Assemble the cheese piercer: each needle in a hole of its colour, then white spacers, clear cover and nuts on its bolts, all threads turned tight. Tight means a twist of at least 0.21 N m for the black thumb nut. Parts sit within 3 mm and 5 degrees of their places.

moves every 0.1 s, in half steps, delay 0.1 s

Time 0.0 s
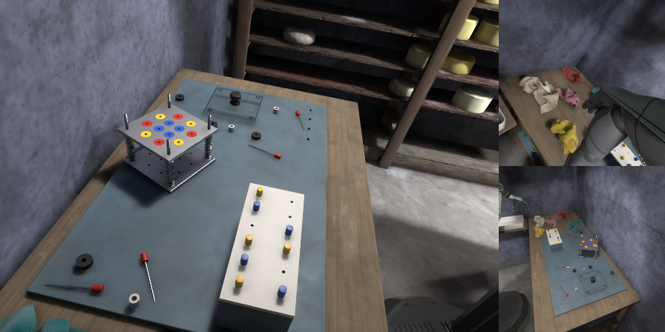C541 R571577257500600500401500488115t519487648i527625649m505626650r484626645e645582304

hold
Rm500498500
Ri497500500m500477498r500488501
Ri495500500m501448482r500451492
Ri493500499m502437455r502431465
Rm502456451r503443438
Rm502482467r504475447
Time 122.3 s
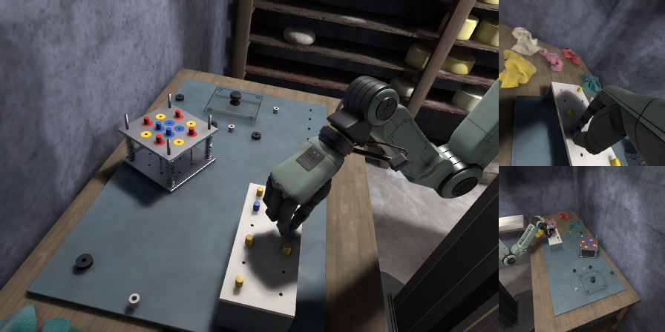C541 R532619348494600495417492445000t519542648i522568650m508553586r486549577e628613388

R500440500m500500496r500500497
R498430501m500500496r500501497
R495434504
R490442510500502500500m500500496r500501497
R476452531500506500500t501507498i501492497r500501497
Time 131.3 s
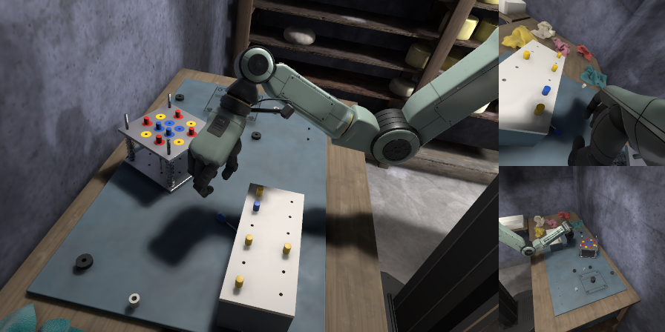C541 R498630377499600500445499416021t522527629i523583630m508552590r486549579e591599398

R509538488499488498500i500496500
R503518498500496500500t500500499i500497500
Rt499500500i500498500
R500498500500500500500t499502500
Rt500501500i500497499m500500499
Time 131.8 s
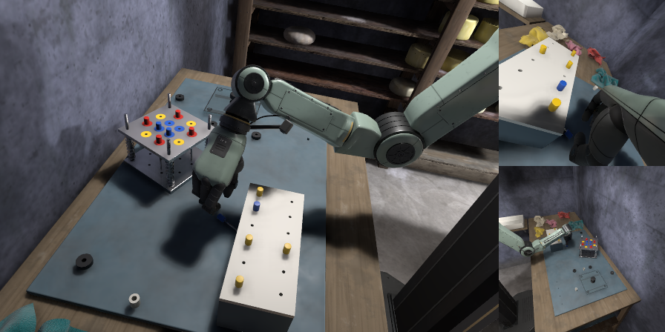C541 R500637375500600500453500412014t522532629i523579631m508552590r486549579e593600396

R498506501t500501500i500499500
R498520501500502500500t500501500
R500532500500504500500i500501500m500500501
R502540499
R502542499500502500500
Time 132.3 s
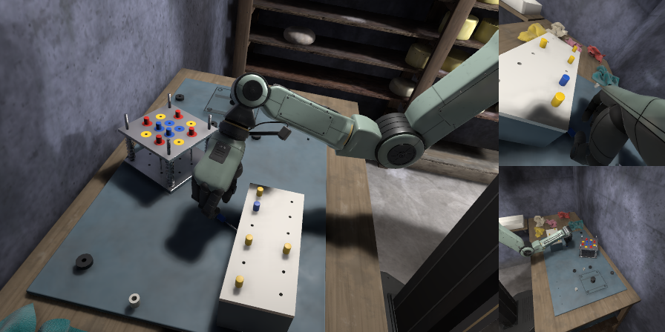C541 R500642375500600500451500413011t522535629i523578631m508552589r486549579e594601396

R501536502
R501530502
R500522500
R500514500
R500506500
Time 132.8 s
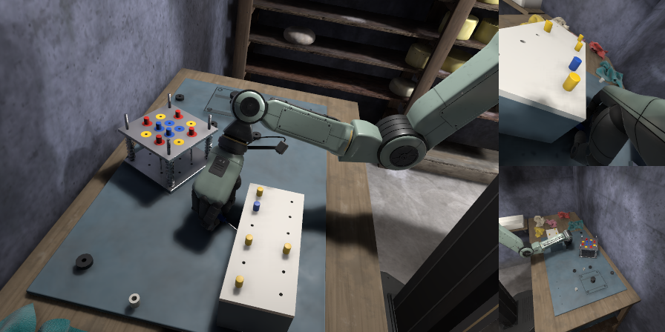C541 R500651375501600500451500413011t522535629i523578630m508552590r486549579e595602396

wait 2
Rt500501500i500499500
Rt500504500i500496500
Ri500495500
Rt500503500i500495500
Rt500502500i501495500
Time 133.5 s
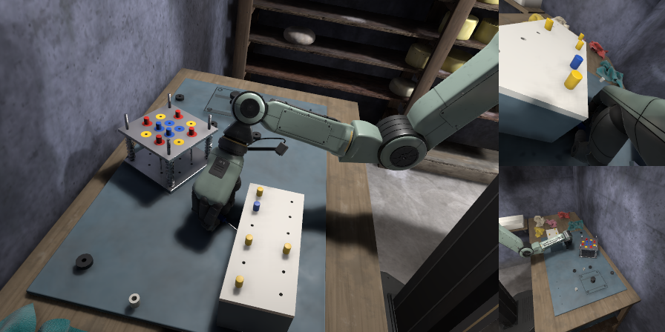C541 R500651375500600500451500413007t522538629i524575631m508552590r486549579e596602396

Ri501495500
Rt500502500i501495500
Rt500503500i500495500
Rt500500499i500499499
Rt500502498i500498498m500500498r500500498
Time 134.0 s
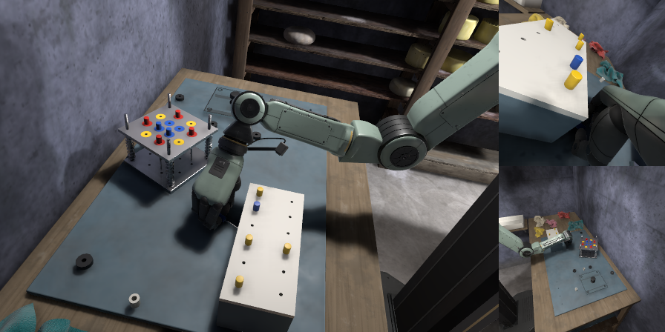C541 R500651375500600500451500413001t522540629i525568631m508552590r486549579e596602396

Rt501503498i501497498m500499496r500500496
R497494502t501504499i501496499
R493486508m500500496r500500497
R490482510m500500496r500500497
R488482511t500504499m500500496r500500497
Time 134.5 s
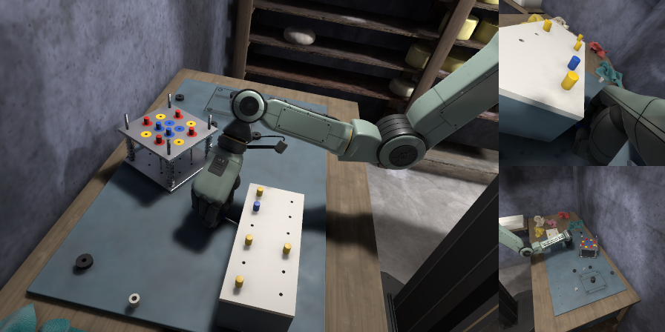C541 R499650376500600500451500413000t522541629i525567631m508551585r486549575e595601396

R488480511i500496498m500500496r500501497
R488478511500502500500m500500497r500501497
R479474508500506500500t501504498m500501497
R468470504500510500500r500501498
R460478490500516500500
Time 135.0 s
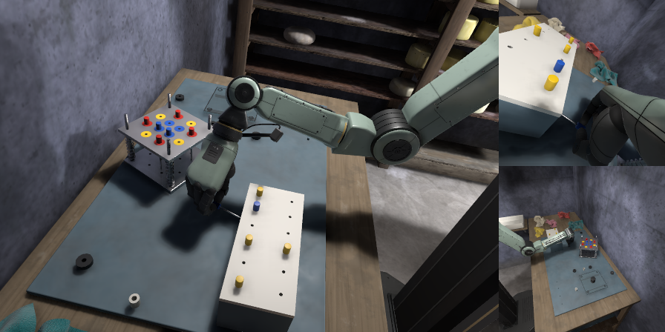C541 R495644378500600500449500414000t522541629i525567631m508552579r486550571e591599398

R458494474500520500500
R466510468500520500500
R477526472501518502500
R487532482500512503500
R496530495
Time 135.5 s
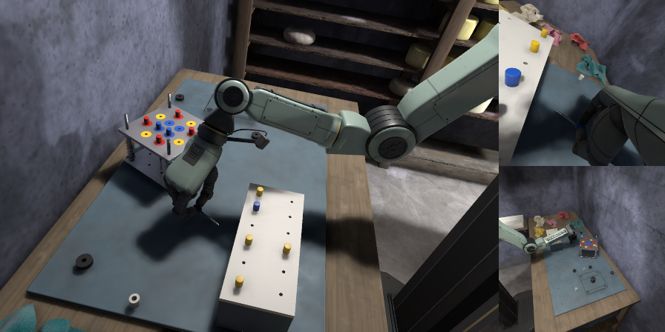C541 R486644373501600500435501424000t522541629i525567631m508552578r486550569e586596395

R502526499
R502524499
R500514500
R500506500
hold
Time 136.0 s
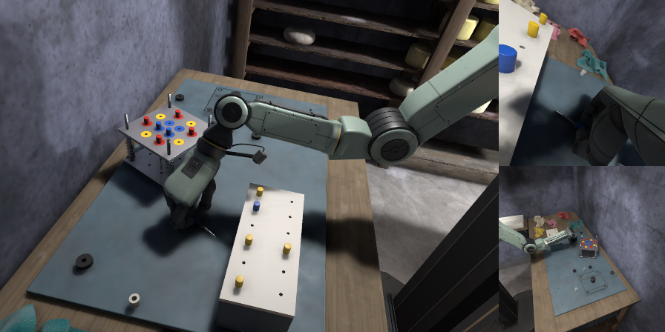C541 R485650372500600500434500425000t522541629i525567631m508552578r486550569e587597394

hold
Rt501503499i501497499m500501499
Rt500501499i500499499
Rt500499500i500500499m500499500
Ri500501500m500499501
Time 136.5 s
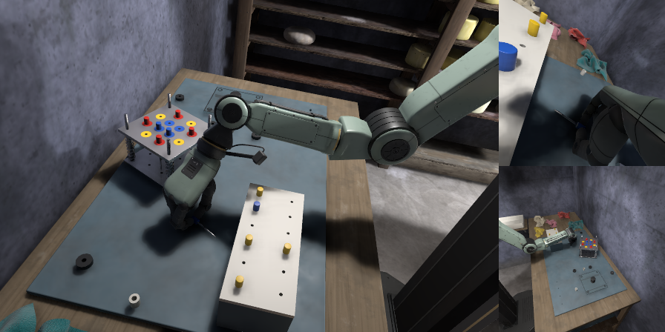C541 R485650372500600500434500425001t522541629i525568631m508553578r486550569e587597394

Rt500499500i500501500
Rt500499500i500501500
Rt500498500i499502500
Rt500494500i499507500m500500502r500499502
Ri499508500m500500506r500498506
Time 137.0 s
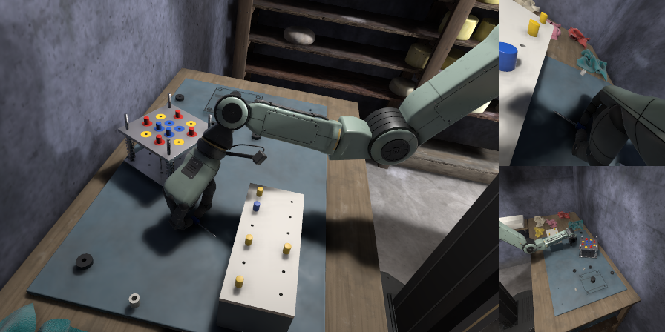C541 R485650372500600500434500425003t522538629i524570631m508552579r486550569e587597394

Rt500498500m500500507r500499507
Rm500500507r500499506
Rt501501500m500500505r500500504
Rr500500503
hold
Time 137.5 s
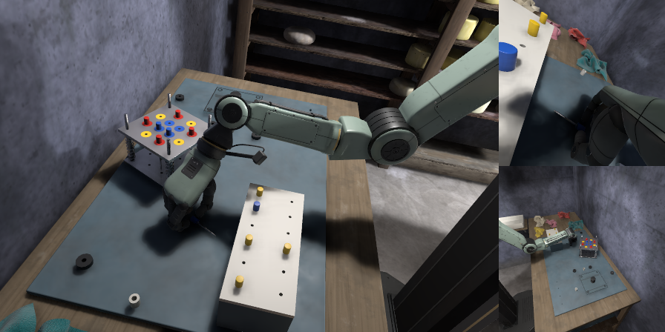C541 R485650372500600500434500425010t522535629i523577631m508552589r486549579e587597394

R500498500
hold
hold
R500488500
R500474500
R500462500
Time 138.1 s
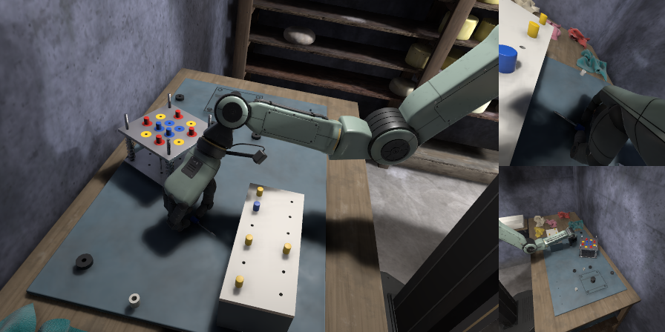C541 R485649372500600500433499425010t523535629i523577631m508552589r486549580e587597394

R500452500
R500454500
R500462500
R500478500
hold
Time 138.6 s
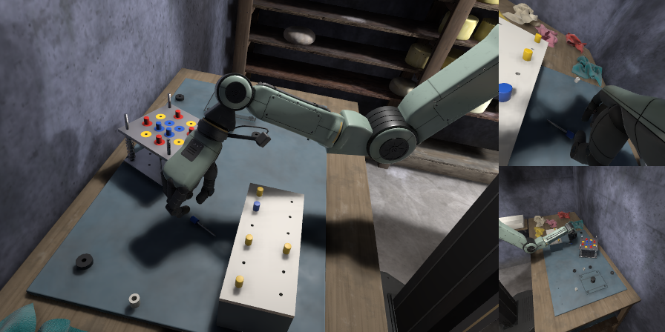C541 R485638372499600500433499425010t523535629i523577631m508552589r486549580e586596394

hold
R500516500500498500500t500499500i500501500
R503532500
R503540500500496500500
R500542500
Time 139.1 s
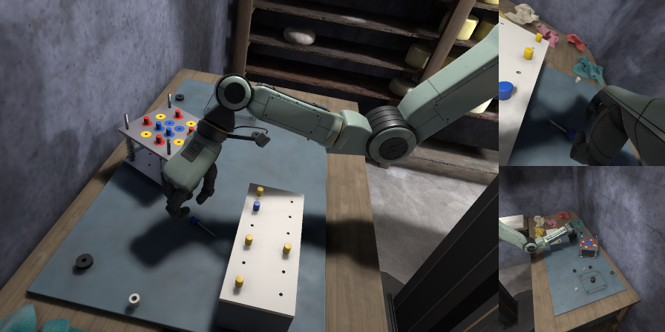C541 R485640372500600500434500425011t522535629i523578631m508552589r486549580e586596394

R500538500500498500500
R501532502
R501524502
R500518500
hold
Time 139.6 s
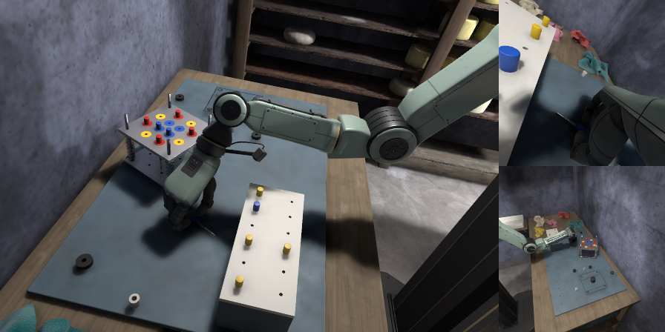C541 R485650372500600500436500423011t522535629i523578631m508552589r486549580e587596394

R500502500
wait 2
Rt500502500i500498500
Rt500505500i501495500
hold
Ri501495500
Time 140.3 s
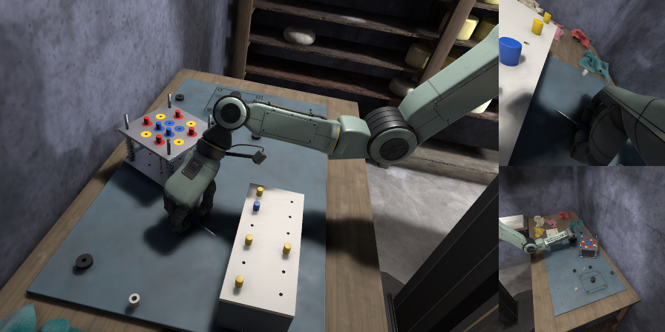C541 R485651372500600500436500423008t522537629i524576631m508552589r486549580e587597394

Ri500495500
Rt500501500i500495500
Rt499501500i500495500
Rt500503500i501495500
Rt500500499i500499499
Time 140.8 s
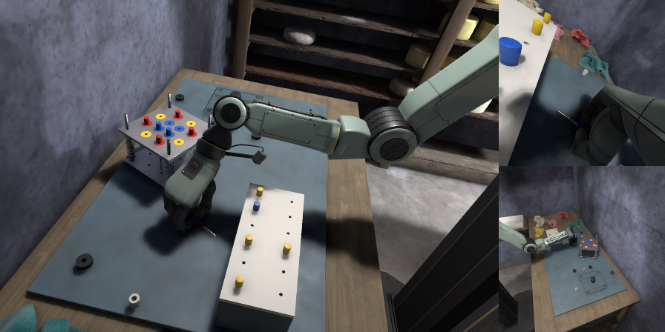C541 R485651372500600500436500423001t522540629i524569631m508552589r486549580e587597394

Rt501502499i501498498m500500499r500500498
R500500500t501503498i501497497m500500496r500500496
R500490500t500504499
R500480500t500504499i500497499m500500496r500500497
R500476500m500500496r500500497
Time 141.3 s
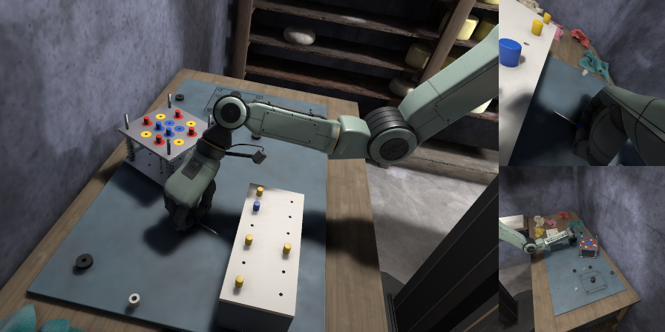C541 R485650372500600500436500423000t522541628i525567630m508552586r486549576e587597394

R500474500m500500496r500500497
R500466500i501496499m500500496r500501497
R500462500502502499500
R500488500502504499500m500501497r500501497
R499520498499504498500
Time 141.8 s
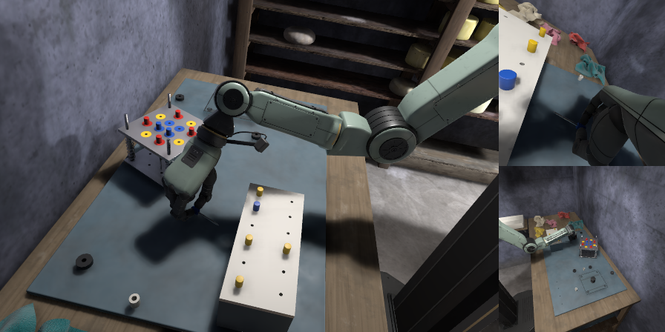C541 R485642372500600500435500424000t522541628i525567631m508552580r486550572e586596394

R499534498
R500530500
R500526500
R500522500
R502512499
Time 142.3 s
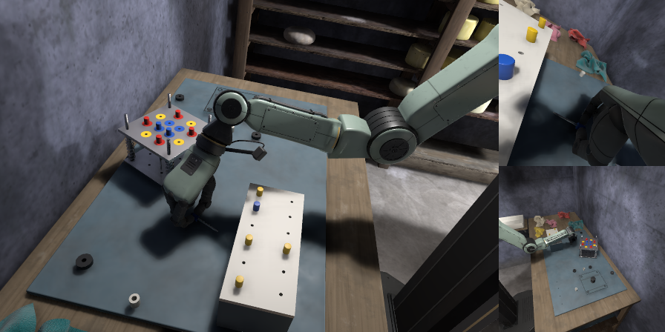C541 R485649372501600500434500425000t522541629i525567631m508553578r486550569e587596394

hold
R500500500
hold
Rt501503499i500497499r500501500
Rt500501500i500499500r500501500
Rt500499500i500501500r500499500
